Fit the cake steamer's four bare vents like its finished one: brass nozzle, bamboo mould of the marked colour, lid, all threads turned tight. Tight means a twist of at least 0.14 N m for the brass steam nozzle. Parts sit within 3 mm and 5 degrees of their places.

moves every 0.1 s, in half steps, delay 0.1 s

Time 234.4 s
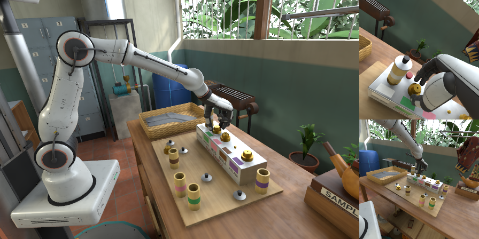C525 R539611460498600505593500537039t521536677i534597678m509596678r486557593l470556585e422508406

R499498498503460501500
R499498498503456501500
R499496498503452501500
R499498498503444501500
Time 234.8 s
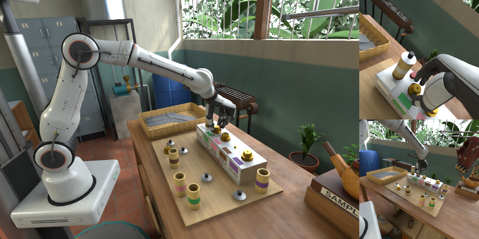C525 R539611460496600504577500564039t521536677i534597678m509596678r486557594l470556585e426510405

R500498500503438501500
R498498501503442501500
R497498499501452502500
R496498498501468502500
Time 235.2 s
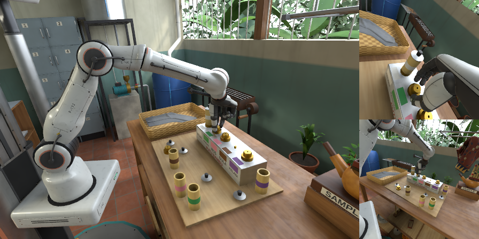C525 R540611460495600503543500590039t521536677i534597678m509596678r486557594l470556585e436515404

hold
hold
R499498498
Rt501501500i500498500m500499500
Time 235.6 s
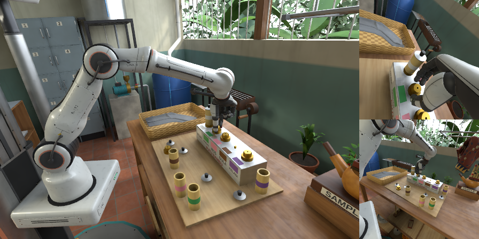C525 R539611460494600502535500594039t521536677i534597678m509596678r486557594l470556585e440518404

Rt501505500i500494500m500495500
R497498499i500494500
Rt500505500i500494500m500495500
Rt500504500i500494500m500495500
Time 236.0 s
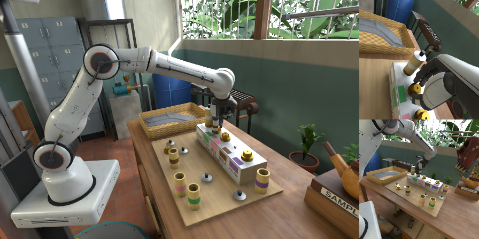C525 R539611460493600502535500594030t522540677i534591678m509592678r486557594l470556585e440518404

R499500498500502500500t500504500i500494500m500495500
R499500498t500499500i500493500m500495500
Rt500502499i499497499m500499499
R498500497500502500500t500508498i499496498m500497498r500500498l500500498
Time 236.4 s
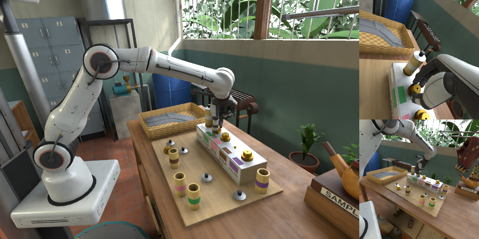C525 R540611461494600503536500593025t522540677i534586679m509588679r486557594l470556585e440518404

Rt501515496i498494497m500495497r500500496l500500496
R498498497500502500500t501517496i499492498m500494498r500500496l501500496
R499498498500514500500t501514497i499492498r500500496l501501496
R499498498500530500500r500500496l501501496
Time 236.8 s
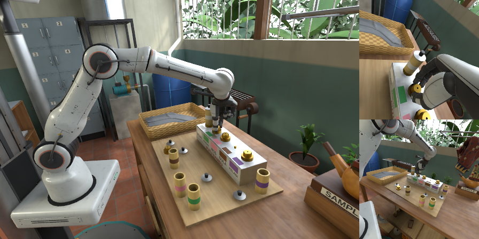C525 R540611461493600503538500593023t521543676i534586678m509587677r486557590l470556581e439518404

R498498497500546500500t502515496r500500496
R496498498500558500500i498492497r500501496l500501497
R497498499499560498500r500501496l500501497
R497498499499554498500r500501496l500501497
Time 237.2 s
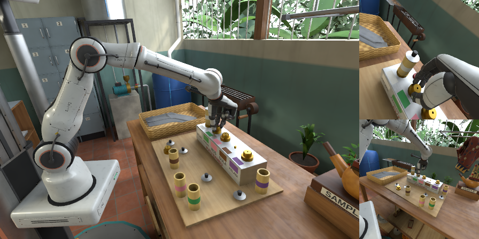C525 R539611460494600506569500572022t521543676i534586678m509587677r486558585l470557577e432513404

R496498498499548498500r499501496l500501497
R496498498499542498500
R497498499499540498500r499502498l500501498
R497498499500538500500
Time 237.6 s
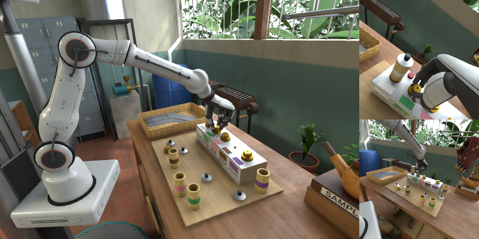C525 R539611460497600507592500540022t521543676i534586678m509587677r486559580l469559573e423508405

R497498499500536500500
R497498499498536501500r500502499
R497498499498540501500
R497498499500542500500
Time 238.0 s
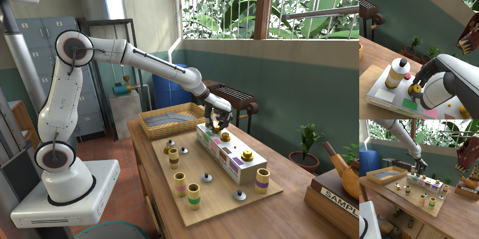C525 R539611460499600508599500516022t521543676i534586678m509587677r486561580l469559572e421508407

R497498499500544500500
R497498499498552501500
R497498499498558501500
R497498499498568501500
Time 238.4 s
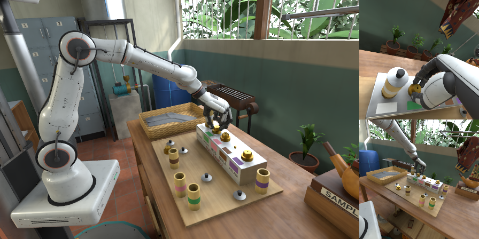C525 R539611460502600508598500480022t521543676i534586678m509587677r486561579l469559572e420508410

R497498499498580501500
R498498501498576501500
R498498501498558501500
R497498499498532501500
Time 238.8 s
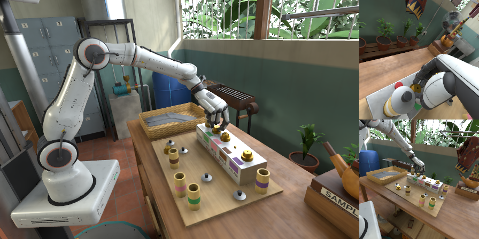C525 R539611461506600506574500433022t520543676i534586678m509587677r486561579l469559572e426513419

R497498499500512500500t504515496
hold
hold
Rt503510498i499494499m500496499
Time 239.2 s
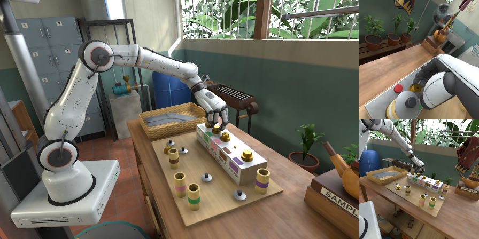C525 R539611461507600505567499426022t521543676i534586678m509587677r486561579l469559572e428516422

R499498498501502502500t500502500i500499500m500499500
Rt500499500i500501500m500501500
R497498499501498502500t500499500i500502500m500502500
R497498499500482500500t500499500i500502500m500503500
R499498498500464500500t500498500i500502500m500503500
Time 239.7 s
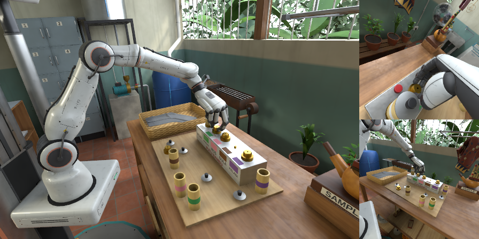C525 R539611461506600505567500426026t520541677i534588679m509589677r486561579l469559572e428516422

R498498497500440500500t501493500i500508500m500507500r500499502l500499502
R498498497500422500500t501494500r500499505l501496504
R497498495502424499500t501497500i499506500m500506501r500498505l501497507
R497496495503434501500m500501501r500498509l501499504
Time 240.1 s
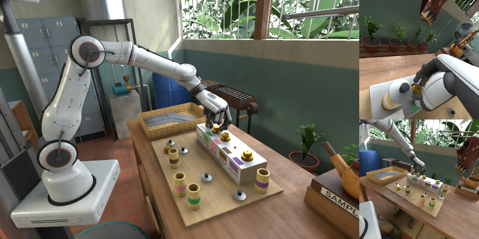C525 R539611461503600506592500461038t521536677i534595679m509595678r486560582l469557574e423510415

R498496497503442501500r500499506l501500503
R500496496502450499500m500499500r500501505l501500502
R500496496502458499500r500500503l500500502
R500496496502460499500l500500502
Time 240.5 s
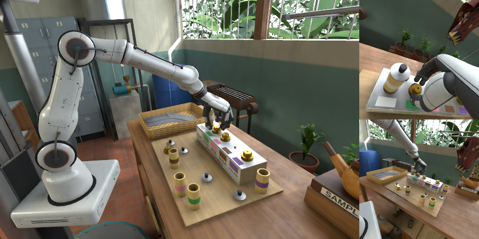C525 R539611461499600506600500505039t521536677i533597679m509597678r486559590l470556580e420508409

R500498496504462500500r500499502l500500502
R498498497503464501500r500499502l501500502
R499498498503464501500l501500503
R499498498503462501500
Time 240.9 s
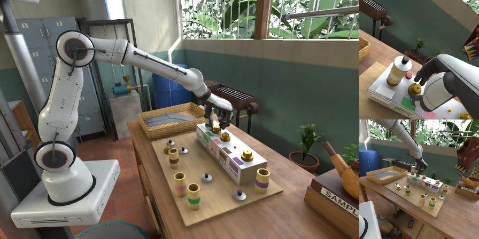C525 R539611460498600506594500534039t521536677i533597679m509596678r486558593l469556582e422508406

R499498498503458501500
R499496498503456501500
R500496500503452501500
R500498500503444501500
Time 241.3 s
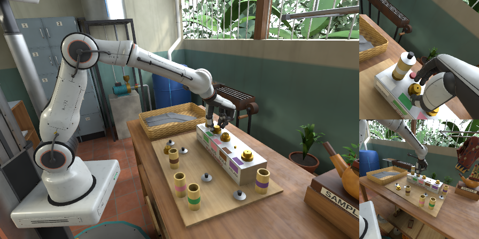C525 R539611460496600505579500561039t521536677i533597679m509596678r486557594l470556584e426510405

R499498498503436501500
R499498498503442501500
R499498498501452502500
R497498499502470503500
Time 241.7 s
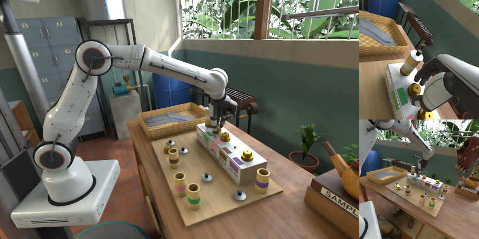C525 R540611460495600503546500589039t521536677i533597679m509596678r486557594l470556584e436516404

hold
hold
hold
R497498499500500500500t500502500i500496500m500498500
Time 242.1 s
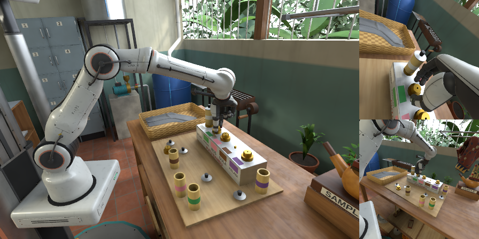C525 R540611460493600503534500594039t521536677i533597679m509596678r486557594l470556584e440519404

Rt500506500i500493500m500494500
hold
R498498497500502500500t500505500i500493500m500494500
Rt500505500i500493500m500499500
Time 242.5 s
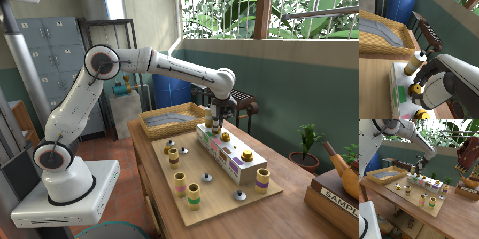C525 R539611461493600503534500594029t521541677i533590679m509592679r486557594l470556584e440519404

R498498497500502500500t500499500i500493499m500499499
Rt500503499i500497499m500496498
Rt501509498i499495498m500493498r500500497l500500498
R496498498500502500500t501515496i498493497m500491497r500500496l501500496
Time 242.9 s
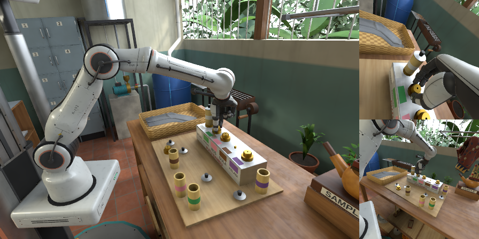C525 R540611461493600503535500594026t521541677i534587679m509591678r486557594l470556584e440518404

R496498498500506500500t501513496m500495498r500500496
R497498499500518500500t501510497i499493498m500497499r500500496l501501496
R498498497500534500500t502510497r500500496l501501496
R496496498500550500500t502512497i499493498r500500496
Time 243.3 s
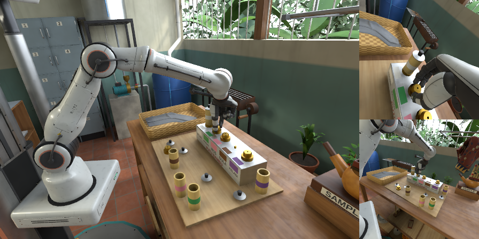C525 R539611460493600503545500589023t521543676i534587678m509588677r486557588l470556579e438517404

R496498498499560498500t502513497i498492497m500496499r499501496l500501497
R497498499499558498500t502514497i498491497m500495499r499501496l500501497
R496498498499552498500t502515496r499501496l500501497
R496498498497546499500r500501497l500501497
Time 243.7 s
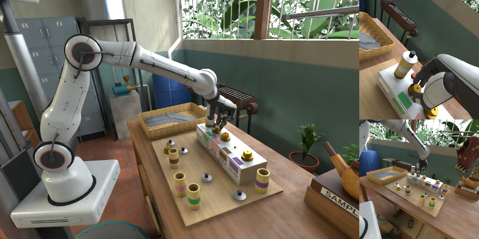C525 R539611460495600506578500563023t521543676i534587678m509588677r486558583l470558575e428511404

R497498499497544499500r500502497
R497498499500540500500
R496498498500538500500
R497498499498538501500r499502499l500501499
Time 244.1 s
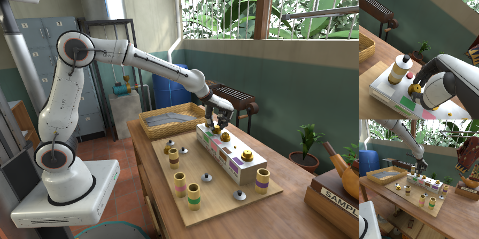C525 R539611460497600507594500535023t521543676i534587678m509588677r486559580l469559573e422508405

R496498500498538501500
R496498500500538500500
R497498499500540500500
R497498499498548501500
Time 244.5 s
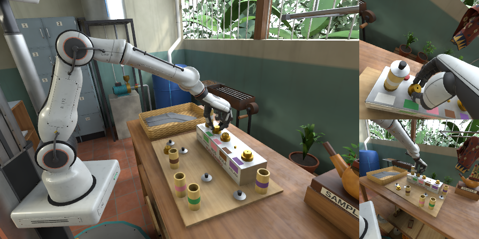C525 R539611460500600508600500506023t521543676i534587678m509588678r485561579l469560572e420508408

R497498499498554501500
R497498499500562500500
R497498499501574502500
R496498500499582503500
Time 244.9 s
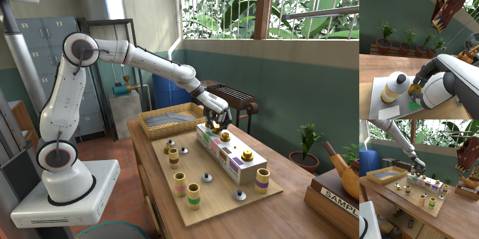C525 R539611460503600507593500464023t521543676i534587678m509588678r485561579l469560572e421509412

R496498500498570501500
R496498500500548500500
R497498499501526502500
hold
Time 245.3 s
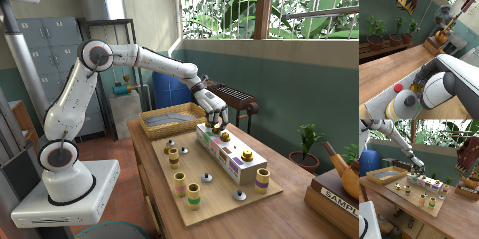C525 R539611461506600505568499426023t521543676i534587678m509588678r485561579l469560572e428515421

hold
R497498499501500502500t502511497i499493498m500497499
R497496499501502502500t501504499i500497499m500499499
Rt500499500i500501500m500501500
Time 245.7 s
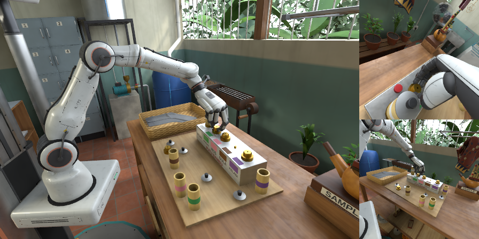C525 R539611461505600504567500425023t521543676i534587678m509588678r485561579l469560572e429516422

R496498498502498499500t500498500m500501500
R498498497502482499500t500498500i499502500m500502500
R499498498500462500500t500497500i500502500m500502500
R499498498500438500500t500495500i500507499m500506500r500499502l500499502
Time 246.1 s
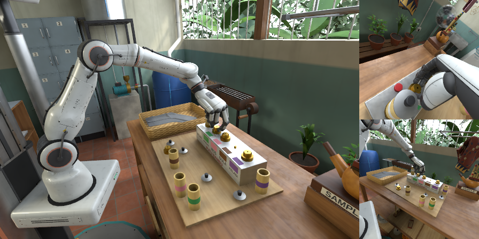C525 R539611461505600505573500432027t521541676i534589678m509590677r485561579l469560572e428515421

R498496497500422500500i500507499m500507500
R499496494502424499500m500507501r500497508l501497507
R498496497502432499500t501499500i500502500m500502500r500498506l502496506
R498498497502442499500l501498507
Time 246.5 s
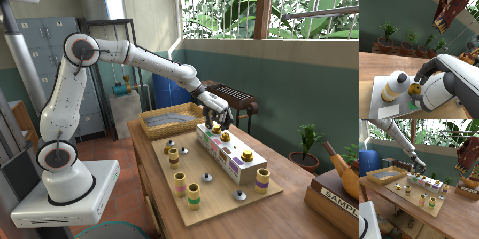C525 R539611460501600506598501479039t521537676i534597678m509598678r486558585l469557577e421509413

R500496496503450498500m500499500r500500503l501499505
R500496496503456498500r500500503l500501504
R500496496502460499500r500500503l501500503
R501496497503464501500r500500503
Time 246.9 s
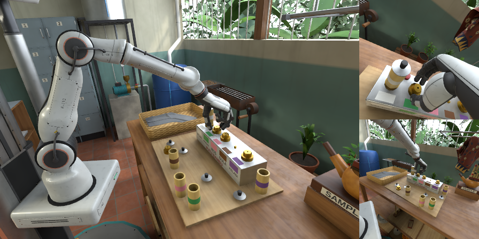C525 R539611461499600506599500517039t521536676i534597678m509597678r486558590l469556583e420508408

R501498497503464501500r500500503
R499498498502462499500
R499498498502460499500r500499502
R499498498503458501500
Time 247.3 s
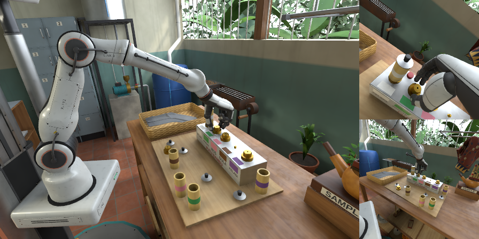C525 R539611460497600505590500544039t521536676i534597678m509597678r486558593l470555584e422508406

R501498497503456501500
R499496498503450501500
R497498499501444502500
R499498498501440502500
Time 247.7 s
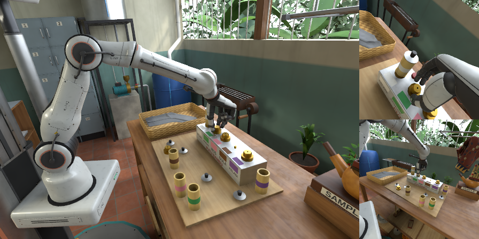C525 R539611460496600504569500573039t521536676i534597678m509597678r486557594l470555584e428511404

R500498500504444502500
R499498498504452502500
R497498499501470502500
R497498499501490502500
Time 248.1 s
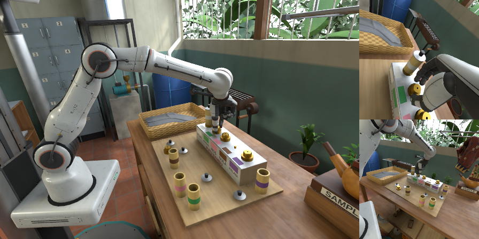C525 R540611460494600502536500593039t521536676i534597678m509597678r486557594l470555584e439517404

hold
R498500497
hold
hold
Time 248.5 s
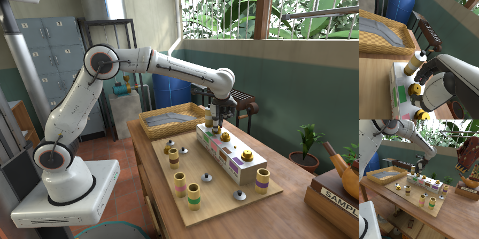C525 R539611460493600502534500594039t521536676i534597678m509597678r486557594l470555584e440519404

Rt500504500i500497500m500496500
Ri500496500m500495500
R498498497500502500500m500495500
Rt500503500i500496500m500495500
Rt500503500i500496500m500495500
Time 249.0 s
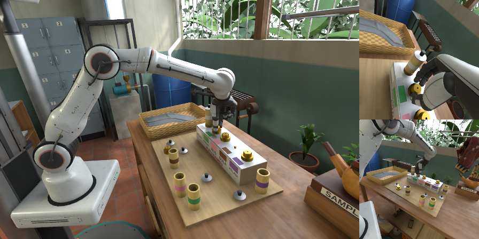C525 R539611460493600502535500594032t522540676i534593678m509593678r486557594l470555584e440519404

Rt500503500m500494499
R498500497500502500500t500499500i500496500m500493499
Ri500496500m500498499
Ri500496500
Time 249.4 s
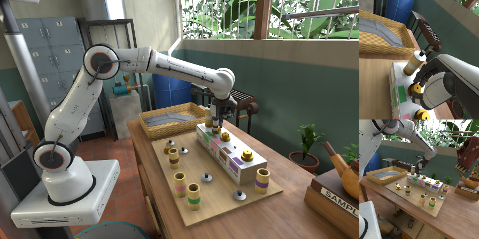C525 R539611460493600503535500594026t522542676i534589678m509589678r486557594l470555584e440518404

R498500497500502500500t500507498i499498499m500496498r500500499l500500499
Rt501515496i499495498m499492497r500500496l501501497
R498498497500504500500t502521494i498492497m499489496l501501496
R498498497500518500500i498491497r500500496l501501496
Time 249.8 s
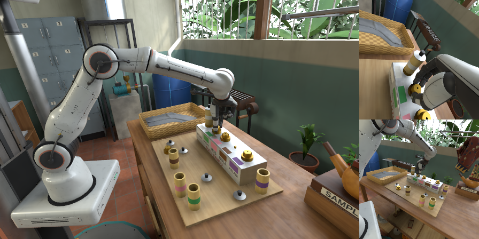C525 R539611460493600503536500593024t521543676i534588678m509589677r486557592l470556583e440518404

R499498498500536500500r500500496l501501496
R496498498499550498500t501518495r500501496
R496498498499560498500r500501496l500501497
R496498498499558498500r500501496l500501497
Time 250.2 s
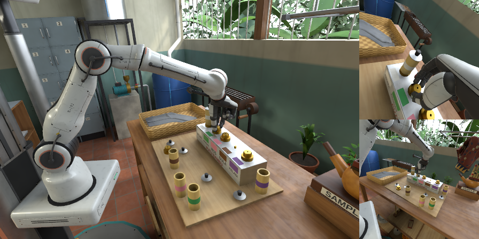C525 R539611460494600505558500581022t522544676i533588677m509587677r486557587l470557578e433514404

R496498498500550500500
R496498498500546500500t500518495r500501496l500501497
R496498498497542499500
R496498498497540499500
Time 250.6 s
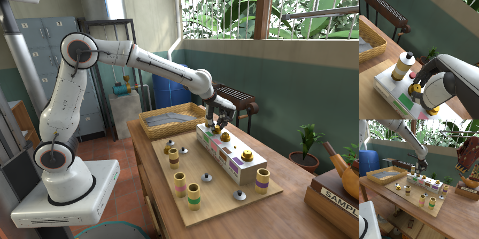C525 R539611460496600507585500552022t522544676i533588677m509587677r486558583l470558575e425509405

R497498499500538500500r499502498l500501498
R498498497500538500500
R496498498498538501500
R496498498498540501500
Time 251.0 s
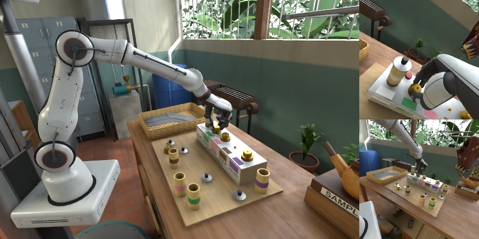C525 R539611460498600507597500525022t521544676i533587677m509588677r486560580l469560572e421508406

R498498497500542500500
R498498497500548500500
R498498497498554501500
R498498497498562501500
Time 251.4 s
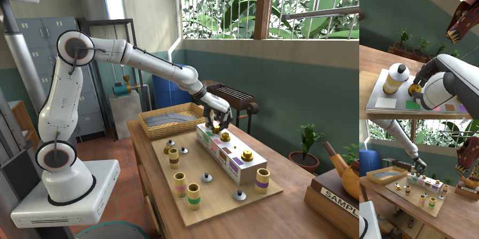C525 R539611461501600508600500494022t518544676i533587677m509588677r486560580l469560572e420508409

R496498498498574501500t506518495r500501499
R496498498498580501500
R496498498498570501500t509518495
R498498501498550501500
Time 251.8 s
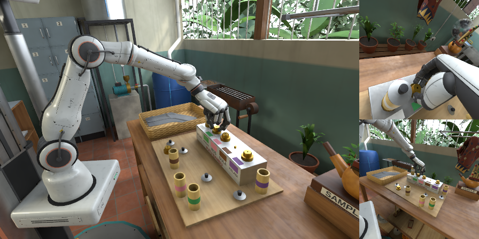C525 R539611460504600506582500443021t515544675i534587677m509586677r486561579l469560572e424512417

R498498501498526501500t513518495
R499498503500508500500
hold
Rt514518495i498491497m500495498
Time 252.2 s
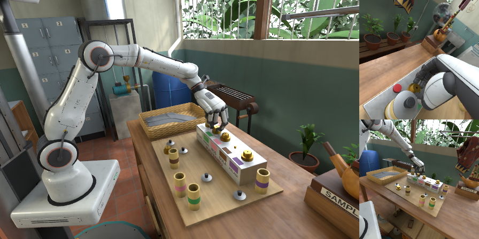C525 R539611460506600505567499426019t514545675i534587677m508584676r486561579l469560572e428516422

Rt511513497i499493498m500496499
Rt504504499i500497499m500499499
R501498502501500502500t500499500i500501500m500501500
R501498502501502502500t500499500m500501500
R499496503t500498500i499502500m500502500
R497484502500498500500t501498500i500502500m500503500
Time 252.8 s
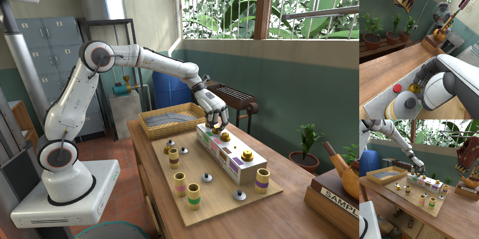C525 R539611460505600504566500425022t513544675i534589678m508585676r486561579l469560572e429516422

R493472499500496500500t502494500i500506500m500508500r500499502l500499502
R476460498500492500500t504488501i500512500m500516500r500496504l501496504
R457462497500486500500t505484501i500516500m500519501r500499507l500498506
R434476493498478501500t505488501r500499505l502497505
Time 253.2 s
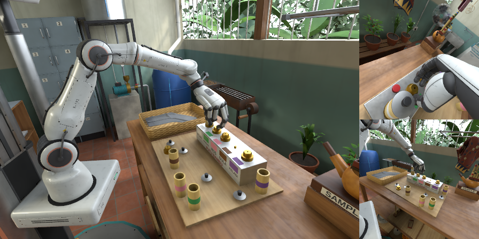C525 R537606460505600504568499427036t515538675i534596678m509595677r486559581l469558574e426514421

R414494491497470502500r500500509l501499507
R403510491497464502500t502497501r500499507l501499506
R401522492497462502500r500499506l500500505
R397528489497460502500
